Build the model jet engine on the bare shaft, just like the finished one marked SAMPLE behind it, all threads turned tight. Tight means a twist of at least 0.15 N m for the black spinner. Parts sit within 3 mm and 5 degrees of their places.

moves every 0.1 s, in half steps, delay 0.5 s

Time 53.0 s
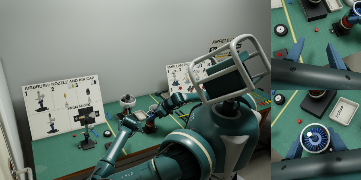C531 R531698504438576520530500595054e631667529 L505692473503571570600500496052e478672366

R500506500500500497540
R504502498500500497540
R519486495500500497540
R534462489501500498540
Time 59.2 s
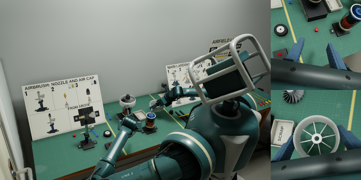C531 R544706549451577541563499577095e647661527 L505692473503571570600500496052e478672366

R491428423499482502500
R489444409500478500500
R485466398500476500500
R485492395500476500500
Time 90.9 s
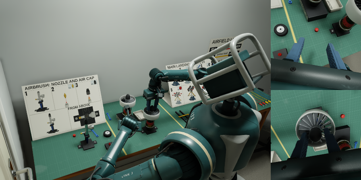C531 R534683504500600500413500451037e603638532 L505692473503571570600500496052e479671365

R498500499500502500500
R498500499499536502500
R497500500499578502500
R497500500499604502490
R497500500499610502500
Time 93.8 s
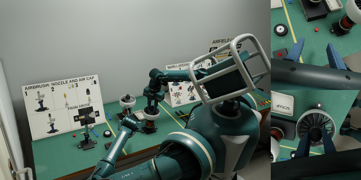C531 R534683504500600500579500439027e603639532 L505693473503571570600500496052e478672366

hold
R500500500
R500500500502496501500
R500500500502462501500
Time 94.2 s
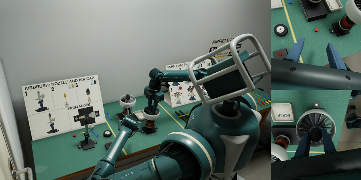C531 R534683504500600500569500428027e603639532 L505692473503571570600500496052e478672366

R500500500500420500500
R500500500500396500500
R500500500500390500500
R500500500503388500500
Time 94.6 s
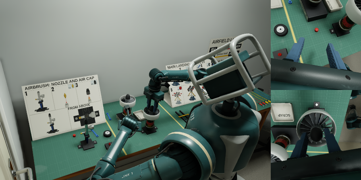C531 R534683504500600500569500428038e603639532 L505692473503571570600500496052e478672366

R500500500503388500500
R500500500500388500500
R500500500500388500500
R500500500502388501500
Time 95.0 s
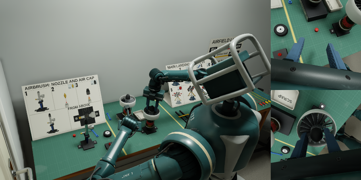C531 R533683504499600500597501477038e603639532 L505692473503571570600500496052e478672366

R500500500503388500500e500492500
R500500500501388498500
R500500500500388500500
R500500500500388500500
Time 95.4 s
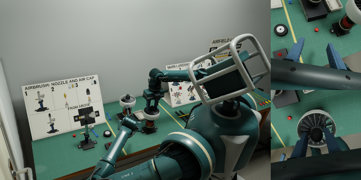C531 R533683504500600500584500555038e603639532 L505692473503571570600500496052e478672366

R500498500502388501500
R500500500502388501500
R500500500500388500500
R500500500501388498500
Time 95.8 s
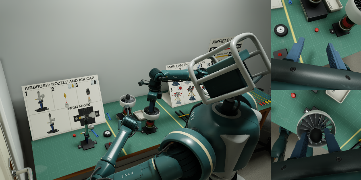C531 R534683504500600500517500598038e603638532 L505692473503571570600500496052e479671365

R500500500503388500500
R500500500502390501500
R500500500500388500500
R500500500501388498500
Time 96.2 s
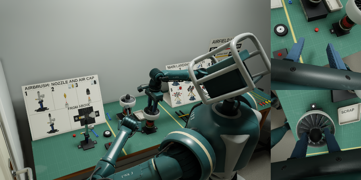C531 R534683504499600500441499580038e603638532 L505692473503571570600500496052e479671365

R500500500501390498500e502490501
R500500500500426500500
R500498500500468500500
hold
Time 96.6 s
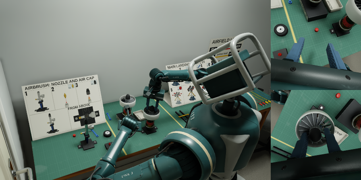C531 R534683504499600500401499513038e603638532 L505692473503571570600500496052e479671365

R500500500
hold
hold
R500500500500500500481
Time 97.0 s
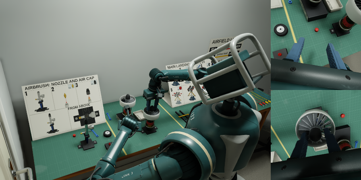C531 R534683504499600500413499451038e603637532 L505692473503571570600500496052e479671365

hold
hold
hold
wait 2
R498500499500518500500
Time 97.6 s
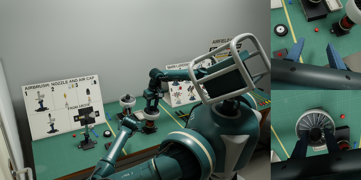C531 R534683504500600500413500450033e603637532 L505692473503571570600500496052e479671365

R498500499499560502490
R498500499499596502500
R498500499499610502500
R497500500499612502500
R497500500499614502500
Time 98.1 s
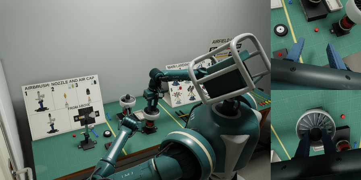C531 R534683504500600500413500451026e603637532 L505692473503571570600500496052e479671365

R496500499499614502500
R496500499499614502500
R496500499499614502500
R496500499499614502500
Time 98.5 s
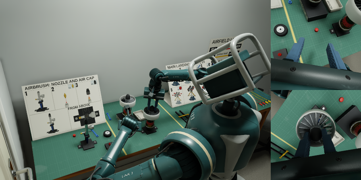C531 R534683504500600500403500526026e603638532 L505692473503571570600500496052e479671365

R496500499499614502500
R496500499499614502500
R494500501499614502500
R496500502499614502500
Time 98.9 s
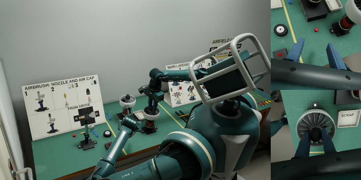C531 R534683504500600500445500583026e603638532 L505692473503571570600500496052e479671365

R496500502499614502500
R496500502500614503500e500494500
R496500502500614503500
R496500502499614502500
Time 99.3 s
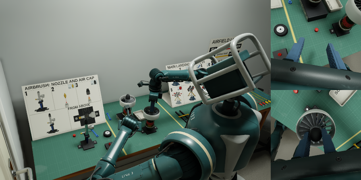C531 R534683504500600500523500597026e603639532 L505692473503571570600500496052e479671365

R496500502499614502500
R496500502499614502500
R496500502499614502500
R497500503499614502500
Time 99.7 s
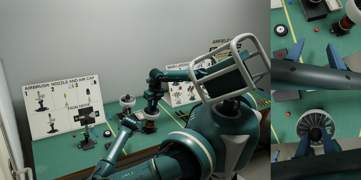C531 R534683504500600500587500549026e603639532 L505692473503571570600500496052e479671365

R497500503500598503500
R499500502502556501500
hold
hold
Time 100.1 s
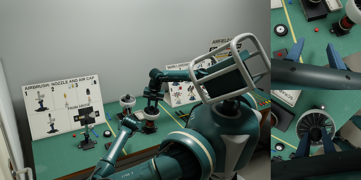C531 R534683504500600500595500470026e603639532 L505692473503571570600500496052e479671365

R499500502500500500512
hold
hold
hold
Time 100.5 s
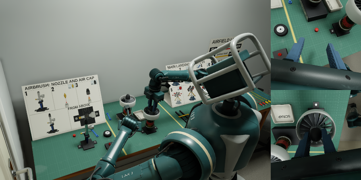C531 R534683504500600500566500424026e603639532 L505692473503571570600500496052e479671365

R500500500500498500500
R500500500500464500500
R500500500502420501500
R500500500502396501500
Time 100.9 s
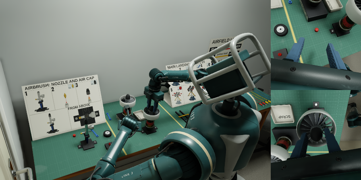C531 R534683504500600500565500424038e603639532 L505692473503571570600500496052e479671365

R500500500500390500500
R500500500501388498500e502490501
R500500500503388500500
R500500500502388501500
R500500500500390500500
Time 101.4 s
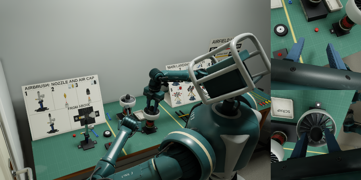C531 R534683504499600500583500445038e603639532 L505692473503571570600500496052e479671365

R500500500500390500500
R500500500503388500500
R500502500503388500500
R500500500500390500500
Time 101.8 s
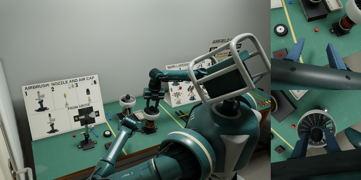C531 R534683504500600500598500522038e603638532 L505692473503571570600500496052e479672365

R500500500500390500500
R500500500500390500500
R500500500503390500500
R500500500503388500500
